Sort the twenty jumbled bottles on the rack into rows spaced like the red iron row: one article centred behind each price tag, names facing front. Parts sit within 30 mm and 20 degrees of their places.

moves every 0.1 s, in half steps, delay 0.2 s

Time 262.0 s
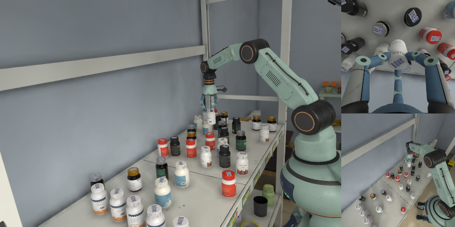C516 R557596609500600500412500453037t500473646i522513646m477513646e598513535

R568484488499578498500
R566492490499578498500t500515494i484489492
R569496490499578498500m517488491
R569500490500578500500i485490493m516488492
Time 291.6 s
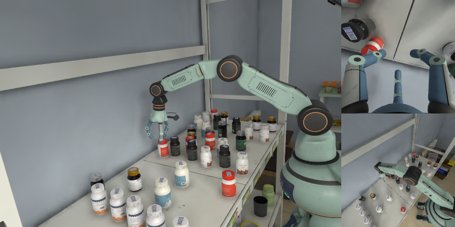C516 R476612542489599504429495429061t500462646i533519647m467519646e562529509

hold
hold
B501501500
B502504500
B504508500
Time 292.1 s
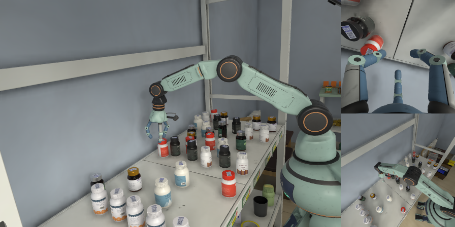C516 R476612542488599505430495429061t500462646i533519647m467519646e562529508

B506512500
B508516500
B510520500
B512523500
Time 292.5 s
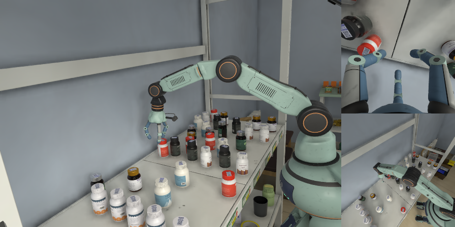C516 R473612537488599505430495429061t500462646i533519647m467519646e559529504

B514527500
B516530500
B517532500
B517533500
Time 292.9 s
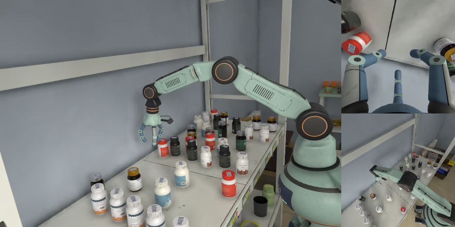C516 R467612528488599505430495429061t500462646i533519647m467519646e552529493

B518535500
B519536500
B520537500
B520538500
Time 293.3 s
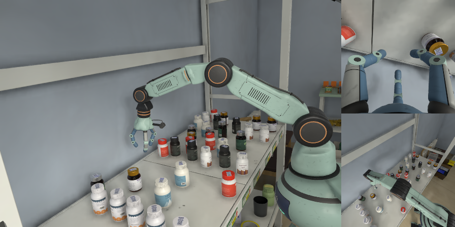C516 R457612511488599505430495429061t500462646i533519647m467519646e543529478

B519537500
B519536500
B519536500
B518534500
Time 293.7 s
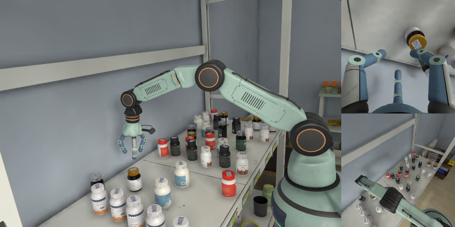C516 R447612495488599505430495429061t500462646i533519647m467519646e533529462

B516532500
B515529499
B514527499
B513524500
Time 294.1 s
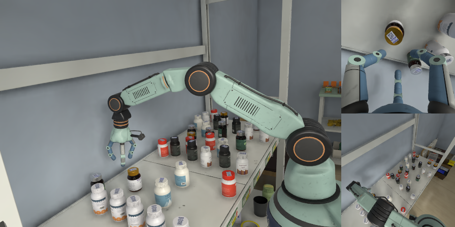C516 R438612482488599505429495429061t500462646i533519647m467519646e524529449

B511520501
B509516500
B507513500
B504509500
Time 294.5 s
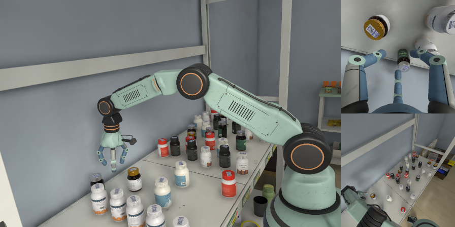C516 R432612473488599505429495429061t500462646i533519647m467519646e518529440

B502505500
hold
hold
hold
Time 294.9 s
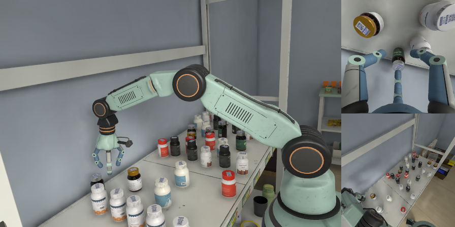C516 R431612470488599505429495429061t500462646i533519647m467519646e517529437

hold
hold
R488500504
R471500508501500502500
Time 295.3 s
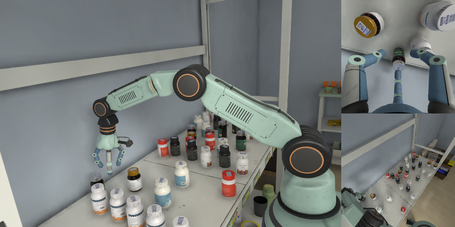C516 R431612471488599505429495429061t500462646i533519647m467519646e517529437

R457502511501500504500
R447504516502500506500
R442514519503500508500
R444524518504500509500
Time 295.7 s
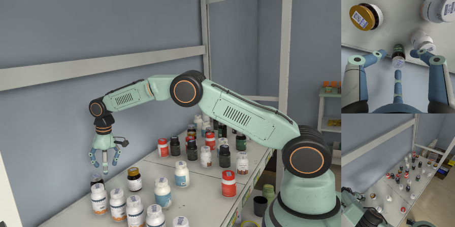C516 R424612472486599505430494429061t500462646i533519647m467519646e512539439

R459536512503500508500
R479542505502500506500t500505500i495497500m505498500
R491540501500500503500t500501500i498499500m502499500
R498532501t500508499i490494498m510494498
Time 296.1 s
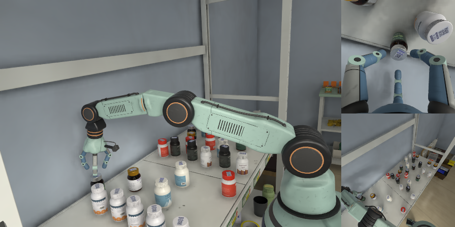C516 R413618475481598507430492429061t500462646i533519647m467519646e507553441

R500524503t500504500i496498500m503498500
R500514500i496498500m503498500
R500508500t500503501i497498501m502499501
Rt500504501
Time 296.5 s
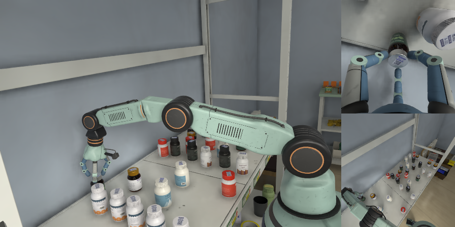C516 R413625475481598507430491429047t500468646i527516646m473515646e506555441

Rt500502500i500499500m501500500
R500496500t500507497i490494496m508495497
R500482500t500514494i481489491m517490492
R500466500t500518492i476486487m522487489
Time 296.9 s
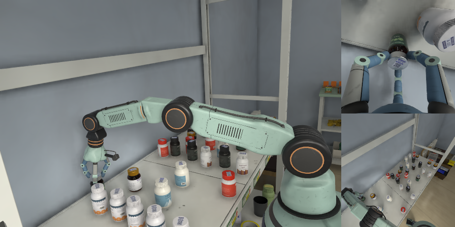C516 R413625475481598507430491429044t500470647i526515647m475515646e506555441

R500458500t500518493i477486488
R500462500m520489490
R500476500501500502500i478486489
R500492500
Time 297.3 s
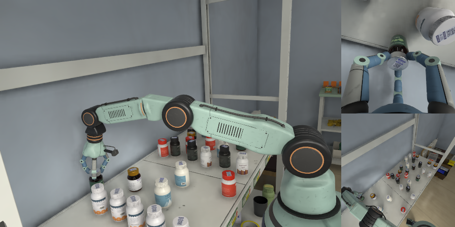C516 R413617475480598507430491429040t500471646i524515646m477513645e507553441

hold
hold
hold
R504480502
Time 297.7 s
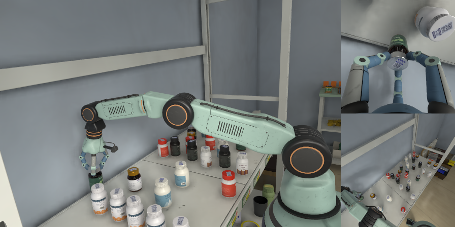C516 R413616475480598507430491429040t500471646i524515646m477513645e507552441

R510460503500502500500t500518493i479485489
R527440510500504500500
R550430518
R577430529499504498500
